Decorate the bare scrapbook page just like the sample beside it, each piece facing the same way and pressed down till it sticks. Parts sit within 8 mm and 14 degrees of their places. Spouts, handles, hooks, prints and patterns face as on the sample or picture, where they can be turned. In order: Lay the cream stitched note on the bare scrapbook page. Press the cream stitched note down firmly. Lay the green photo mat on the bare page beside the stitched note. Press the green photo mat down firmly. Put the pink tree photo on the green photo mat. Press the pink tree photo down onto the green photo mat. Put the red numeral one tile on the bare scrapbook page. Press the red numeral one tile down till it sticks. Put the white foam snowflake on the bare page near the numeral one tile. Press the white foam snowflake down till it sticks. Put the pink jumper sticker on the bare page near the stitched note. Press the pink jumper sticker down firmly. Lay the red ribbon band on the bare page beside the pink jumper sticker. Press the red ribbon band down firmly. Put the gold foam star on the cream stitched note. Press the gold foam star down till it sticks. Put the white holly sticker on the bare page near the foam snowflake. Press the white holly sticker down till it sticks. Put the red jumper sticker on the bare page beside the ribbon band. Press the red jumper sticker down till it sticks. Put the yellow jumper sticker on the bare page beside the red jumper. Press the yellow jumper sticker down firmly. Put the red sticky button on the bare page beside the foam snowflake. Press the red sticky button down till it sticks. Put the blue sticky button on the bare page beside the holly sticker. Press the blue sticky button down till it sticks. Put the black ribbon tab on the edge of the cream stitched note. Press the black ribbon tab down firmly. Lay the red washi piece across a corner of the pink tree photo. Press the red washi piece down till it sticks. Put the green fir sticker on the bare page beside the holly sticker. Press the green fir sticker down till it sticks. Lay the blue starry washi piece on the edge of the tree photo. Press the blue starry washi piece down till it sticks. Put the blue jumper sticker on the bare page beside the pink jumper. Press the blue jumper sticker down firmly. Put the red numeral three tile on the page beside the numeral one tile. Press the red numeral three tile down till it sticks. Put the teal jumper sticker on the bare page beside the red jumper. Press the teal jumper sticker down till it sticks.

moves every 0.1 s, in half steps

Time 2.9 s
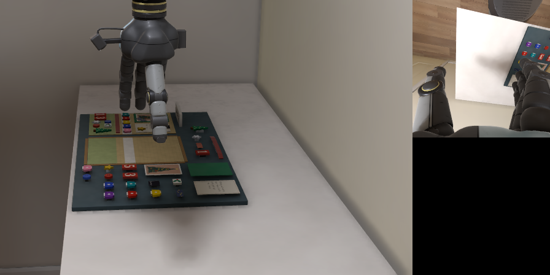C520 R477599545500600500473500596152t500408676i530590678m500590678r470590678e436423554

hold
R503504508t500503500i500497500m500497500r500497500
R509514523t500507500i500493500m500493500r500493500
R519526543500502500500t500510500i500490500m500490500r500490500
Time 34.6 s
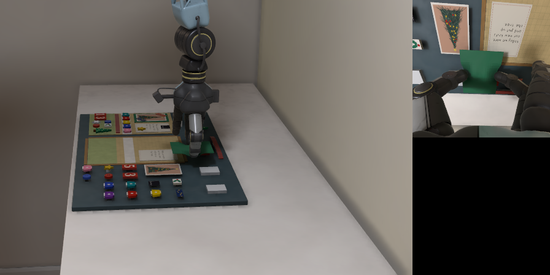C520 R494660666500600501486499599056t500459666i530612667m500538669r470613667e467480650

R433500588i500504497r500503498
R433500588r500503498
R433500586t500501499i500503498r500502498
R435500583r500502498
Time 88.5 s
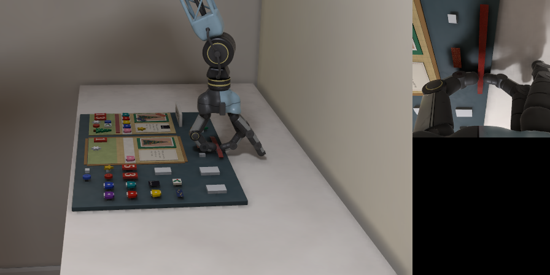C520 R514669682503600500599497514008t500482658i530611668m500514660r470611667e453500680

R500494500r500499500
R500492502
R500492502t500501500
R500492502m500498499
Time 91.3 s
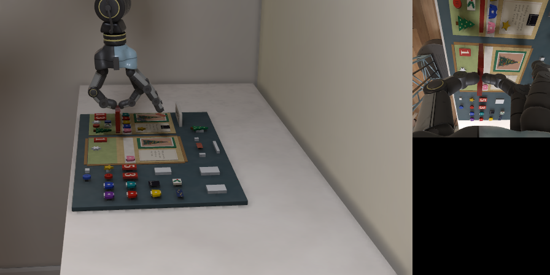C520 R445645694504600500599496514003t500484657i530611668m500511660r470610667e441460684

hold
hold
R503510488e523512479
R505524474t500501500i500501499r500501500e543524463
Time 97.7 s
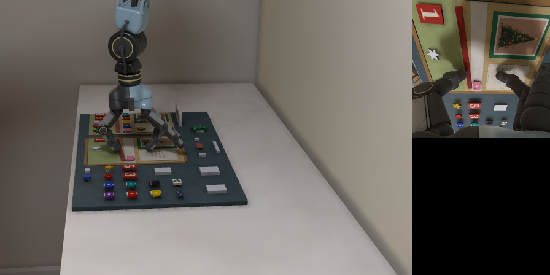C520 R457666675504600501599496514063t500456668i530623659m500542671r470624657e462482664

Ri500503497
hold
hold
R500494500i500504496
R498490500t500502497i500503497m500498497
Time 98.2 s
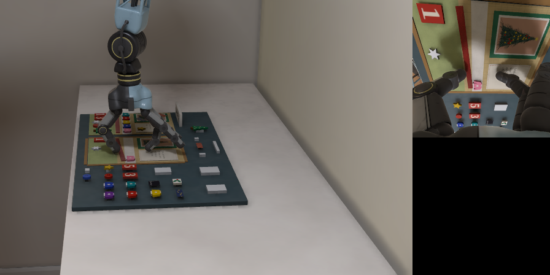C520 R456665675504600501599496514063t500455669i530622659m500542671r470624657e462481663

R494494497t500506491m500495492
R491500495t500509489i500503497m500492489
R489504493500500502500t500510492m500491492
R487506492t500507496m500490496
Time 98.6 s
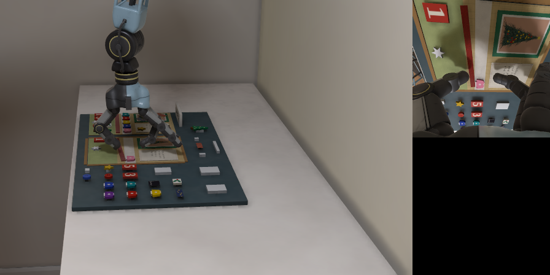C520 R454665674504600500599496514046t500464659i530621660m500534661r470624657e462481662

R487506492t500505499m500490499
R487506492t500503500m500489500
R487506492t500503501m500495500
R487506492t500504501m500495500
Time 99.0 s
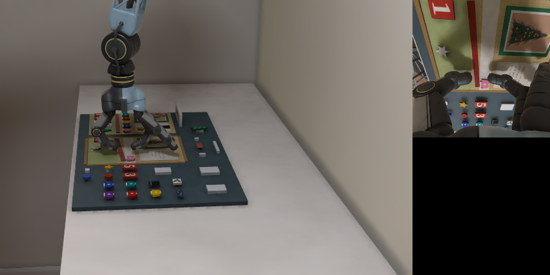C520 R452666672503600500599497514029t500470657i530621660m500522660r470624657e463483660

R487506492t500505501
R489506493500500502500t500505500
R493504495t500505500
Rt500504500
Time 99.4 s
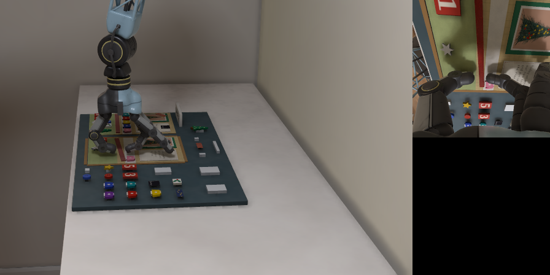C520 R449668671503600500599497514021t500475658i530621660m500520660r470624657e464485659

Rt500500499i500503497m500497499r500500501
Rt500500499i500504497m500501500r500501500
Rm500499500
R500504500t500502500m500501500
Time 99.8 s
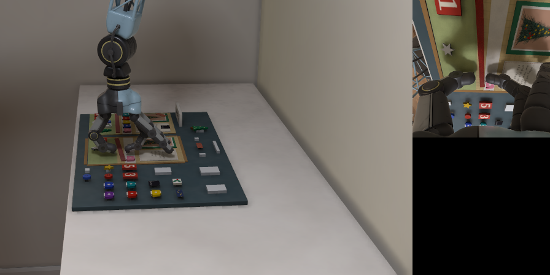C520 R449668671502600500599498514019t500476657i530623659m500519660r470624657e464485659

R500508500
R500510500
R500508500
R496504500
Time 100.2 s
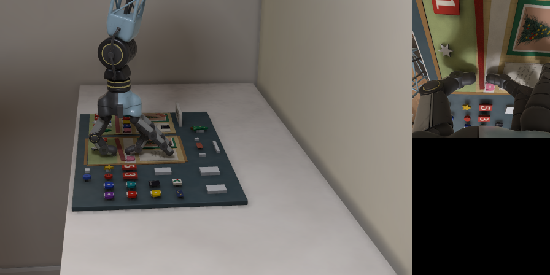C520 R449669671502600500599498514018t500478657i530625657m500519660r470625657e465487659

R492502497
R490500497
R490500499
R490500499
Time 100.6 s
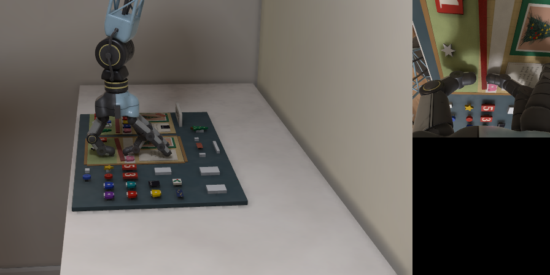C520 R448670670502600500599498514019t500478657i530625657m500520660r470625657e465487659

R490500499
R496500500
R502500500
Rm500496499
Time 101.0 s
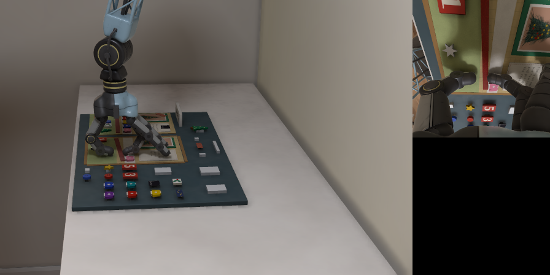C520 R447670670503600500599497514020t500478657i530625657m500522661r470625657e465487659

Rm500496499
Rm500496499
hold
Rm500496499
R502498500
R504496500
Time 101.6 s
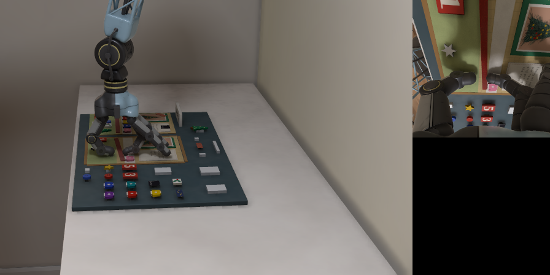C520 R448669670502600500599498514019t500478657i530625657m500520661r470625657e465487659

R502486500m500496498
R500476500500498498500t500501500m500498499
R500478502500492498500t500504500m500501500
R500484502500486500500t500505500
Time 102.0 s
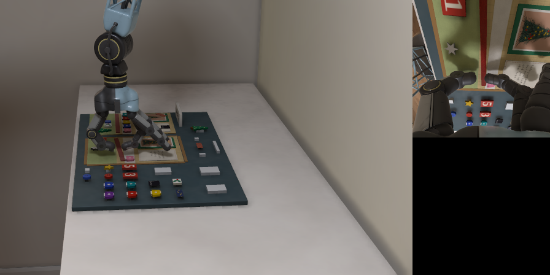C520 R448666671503600501598497517015t500479658i530625657m500517659r470625657e464483659

R501492506500476500500
R501498508500470500500t500504500
R499500508500466498500t500504500
R499500508500464498500
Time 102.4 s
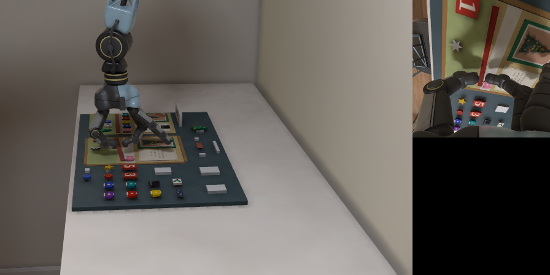C520 R448665672503600501593496537011t500484658i530625657m500518660r470625657e462482663

R499500508500464500500t500503500
R499500510502464500500t500503500
R499500508502464498500t500503500
R499500506500464498500t500503500
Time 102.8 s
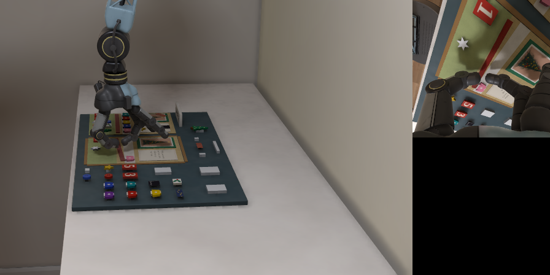C520 R447665674503600503579495562007t500487658i530625657m500518660r470625657e460481666

R499500508500464498500t500503500
R499500510502464498500t500501500
R499500508502464500500t500498500i500498501m500499500r500498502e498500504
R499498508500464500500t500499500i500500499r500500501e495498507
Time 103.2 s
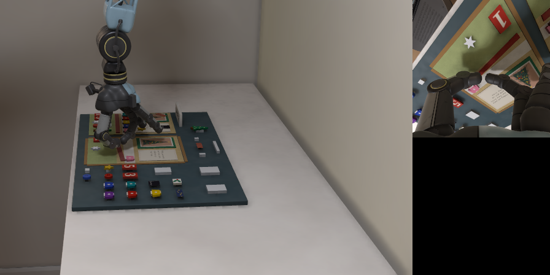C520 R447665676503600505559494581006t500489658i530624658m500518660r470624657e459481669

R499498510500464498500t500502500i500501499m500496500e495498507
R499500510502464500500m500496500e495502507
R499500506502464500500m500496500e495502507
R499500506500464500500m500496500
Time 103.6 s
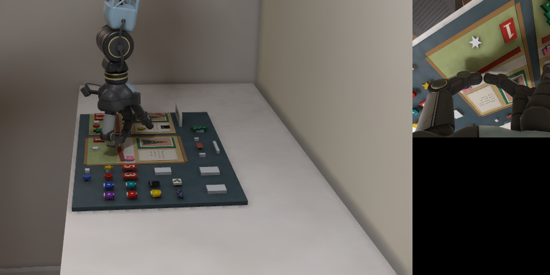C520 R447665678502600506534493594000t500490658i530625656m500514660r470623659e457481670

R499500508500466500500m500496500r500502498
R499500510502466500500m500496500
R499500508502464498500m500495500
R499500508502464498500t500499500m500498500r500502498
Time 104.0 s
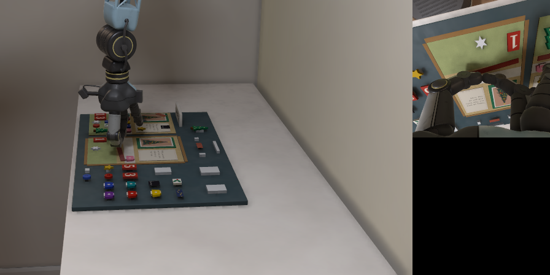C520 R447665680501600507507493599000t500490658i530625656m500511660r470623659e456481673

R499500508502468500500t500500499i500498502m500499499r500501499
R499504506500474500500t500501499i500497503
R501514504500482500500i500497503r500501499
R500522502500490500500i500497502r500501499
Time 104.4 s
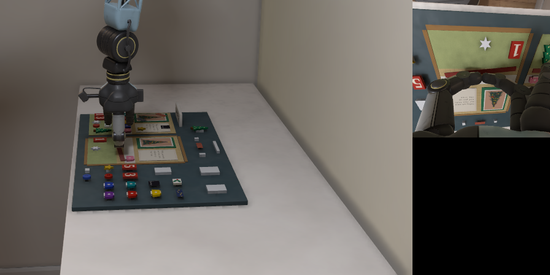C520 R447666682499600508487492599000t500490658i530623659m500511660r470621660e455482674

R500524500i500498502r500501499
R500524498
R500522500
R500524500i500501499
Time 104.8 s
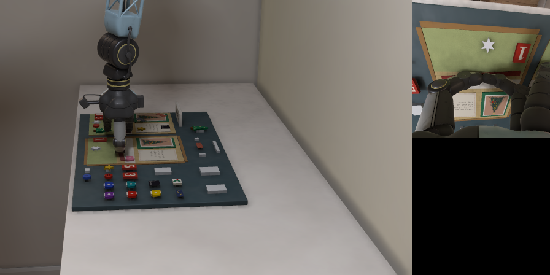C520 R447670681499600508486492599000t500491655i530621660m500511659r470620661e456486674

R500524500i500501499
R500524502
hold
R500522502
R500520502r500503497
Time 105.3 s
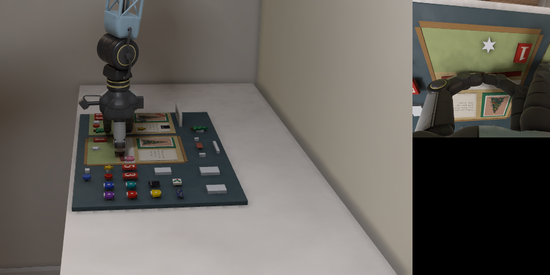C520 R447670681499600508486492599000t500491654i530620661m500511657r470620661e456486675

R500506502t500498504i500503497m500499503r500504497
R500490502t500494504i500505496m500502503r500505496
R499474494500498500500t500489503m500507502
R498462480500496500500t500486501m500510500
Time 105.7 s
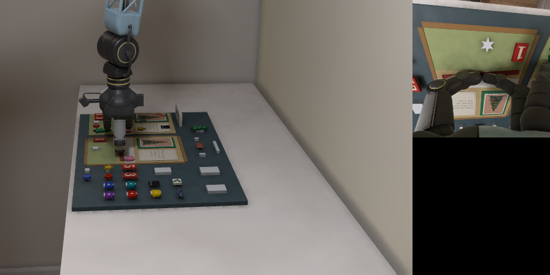C520 R447668681499600507485493599003t500487657i530623659m500513660r470623658e455484674

R498466449500488500500t500488501m500510500r500502498
R496480421498482500500
R494490405496478500500t500496500m500503500
R492496400496476500500e525502457
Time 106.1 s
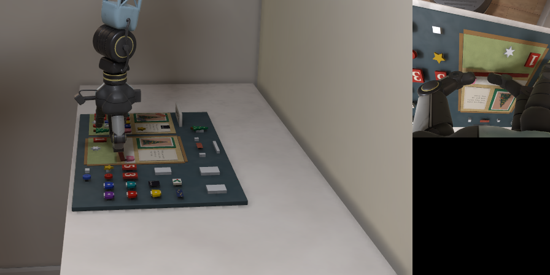C520 R446662666499600506473494596024t500476658i530625657m500523660r470623659e459479668

R494502401496476500500
R495506409496478500500
R496508433496484500500
R497510459498490500500
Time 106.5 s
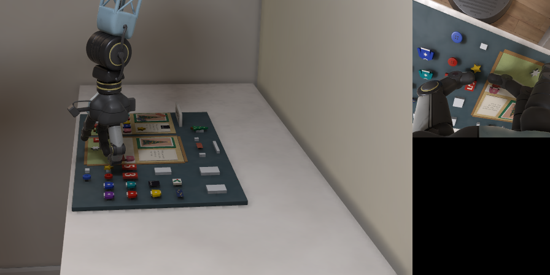C520 R445663648499600504459496591025t500475658i530625657m500523660r470623659e464481660

R498508480
hold
hold
hold
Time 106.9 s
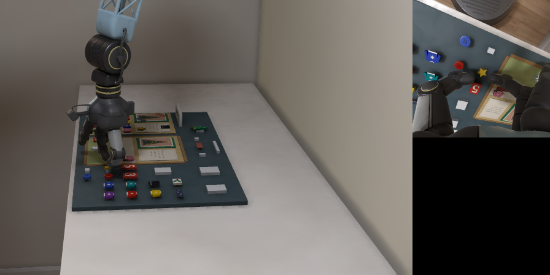C520 R445664644499600503456496590025t500475658i530625657m500523660r470623659e464483658

R500506502
R500512502
R498516502
R500514502
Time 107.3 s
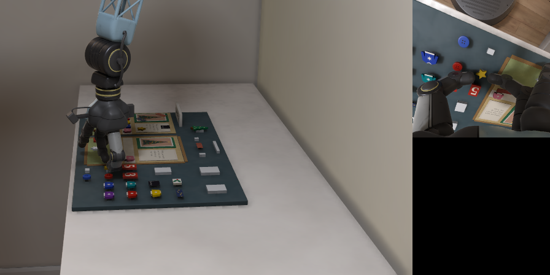C520 R444667645498600503456496590025t500475658i530625657m500523660r470623659e464485659

hold
R500502500
Rt500503500m500498500r500502498
Rt500507500m500495500
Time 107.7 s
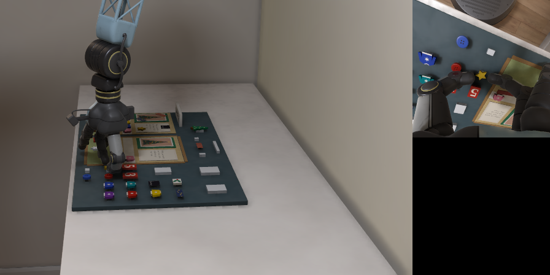C520 R444668645499600503456496590025t500475658i530625657m500523660r470623659e464486660

Rt500506500
Rm500495500
Rt500498500m500495500
Rt500499499m500499499
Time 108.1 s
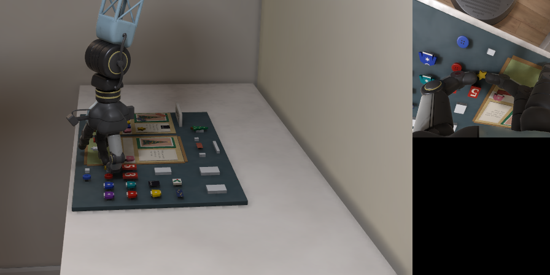C520 R444667645499600503456496590016t500479658i530625657m500518661r470622660e464486660

Ri500498502m500499499r500501499
Rt500502499i500497503m500499499
Rr500500499
Rr500500499
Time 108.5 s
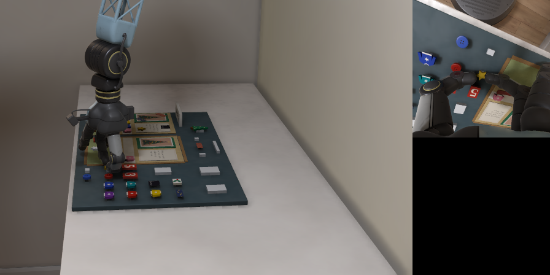C520 R444668645499600503456496590016t500478658i530623659m500518660r470621661e464486660

Ri500499501r500501499
Rt500501500
R500496500
R502492500
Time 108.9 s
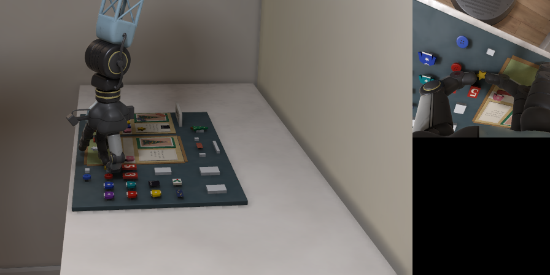C520 R444667645499600503456496590016t500478658i530621660m500518660r470617663e464486660

R504484502
R509478509
R525480527
R541486545
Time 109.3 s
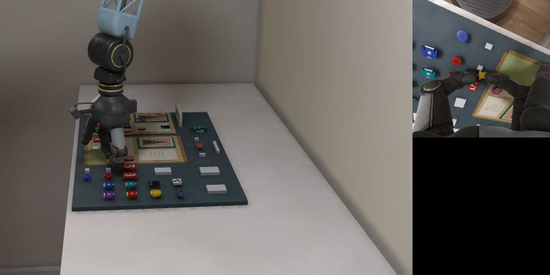C520 R447663648499600503456496590016t500478658i530621660m500518660r470617663e464481660

R557492561
R564498568
R562504566
R555508559
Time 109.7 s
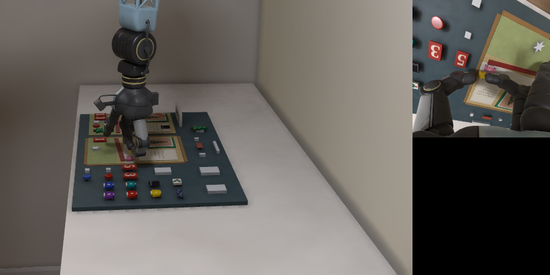C520 R460663662498600503456497590016t500478658i530621660m500518660r470617663e463478661

R539512541
R521516525
R509512511
R504504502500498498500
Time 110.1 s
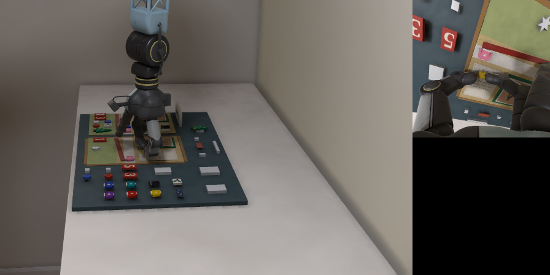C520 R466666668498600503456497590016t500478658i530621660m500518660r470618663e463481661

hold
R500498498500500500500
R500500500
R500500500
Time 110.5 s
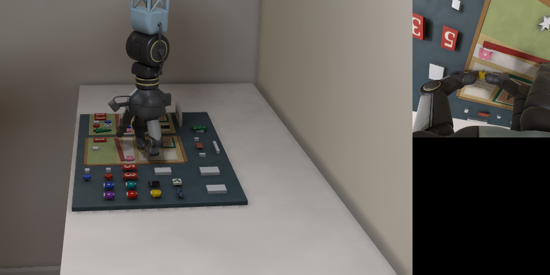C520 R466666668499600503456497590016t500478658i530621660m500518660r470618663e463481662

hold
R500506500
R500512500
R498514500
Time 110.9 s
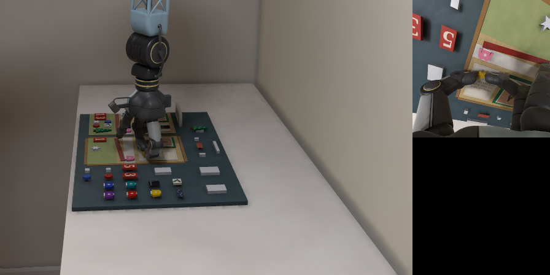C520 R466667668499600503456497590016t500478658i530621660m500518660r470618663e463483662

R498512500r500503498
Rm500499500r500501499
Rt500499500m500501500r500499500
Rr500499501
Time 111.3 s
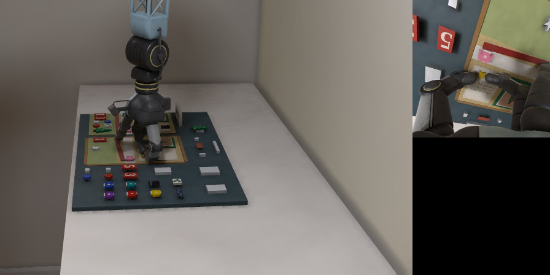C520 R466669668498600503456497590016t500478658i530621660m500518660r470618663e463484662

Rt500498500m500502500r500498502
Rt500498500i500502499m500503500r500504497
Ri500502498m500503500r500505496
Ri500503498r500506495
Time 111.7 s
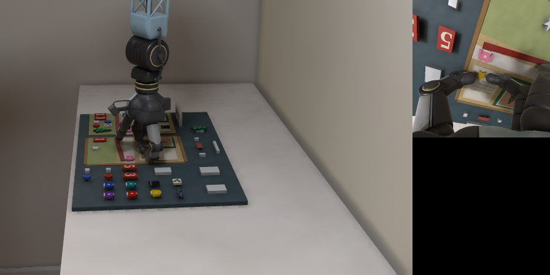C520 R466668668499600503456497590021t500476658i530622660m500520660r470620661e463484662

Rr500504496
hold
Ri500502498r500502498
hold
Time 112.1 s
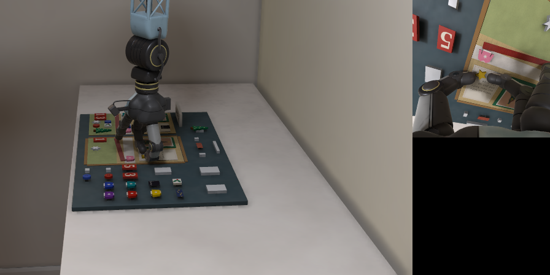C520 R466668668499600503456497590022t500476658i530624657m500521660r470624657e463484662

hold
R500496500
R500492500t500502500m500498500
R500490500502500500500t500505500m500495500
R500494500504500502500m500495500
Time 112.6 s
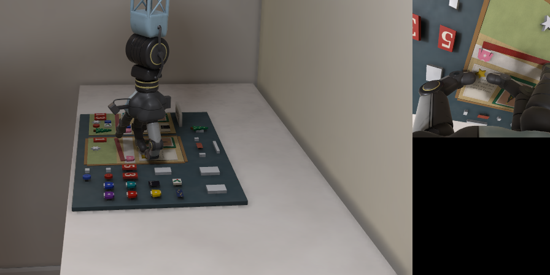C520 R466667668499600503456496590019t500478658i530624657m500520660r470625657e463483661

R498496498506500503500t500504500m500495500
R498496498506500503500t500503500m500495500
R498498500t500503500m500495500
Rt500504500m500495500
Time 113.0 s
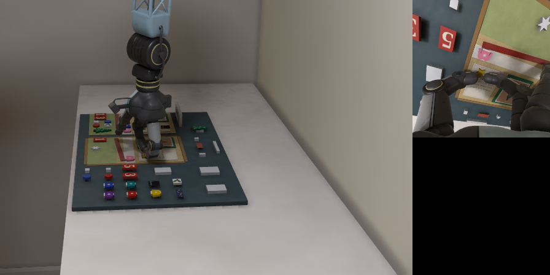C520 R465666668497600507456493589008t500482658i530624657m500514660r470625657e466482656

R500504500t500504500m500495500
Rt500504500m500495500
R500502500t500504500m500496500
R500502500t500505500
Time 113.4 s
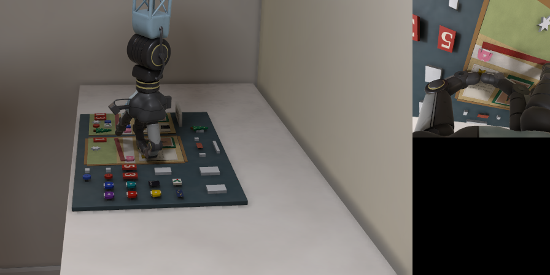C520 R466667668497600507456493589000t500486658i530624657m500508660r470625657e466483656

R498504500t500505500
R500504500t500500499i500499501m500498499r500499501
R500508498t500500499i500498502r500498502
R500514498i500497503r500497503
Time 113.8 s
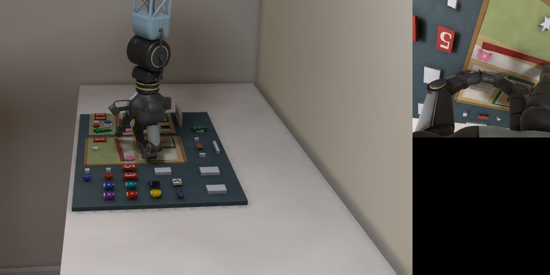C520 R465668668497600507456493589000t500488658i530624658m500508661r470624658e466484656

R500520498r500497503
R500526498i500498502r500499501
R500526500
Ri500500499
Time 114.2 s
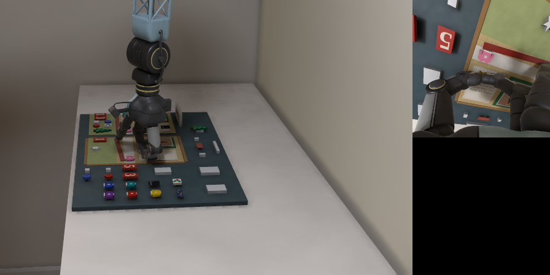C520 R466669668497600507456493589000t500489655i530622660m500508658r470622660e466485656

hold
hold
R500508500i500503497m500498502
R500492500t500498503i500506495m500501502r500501499
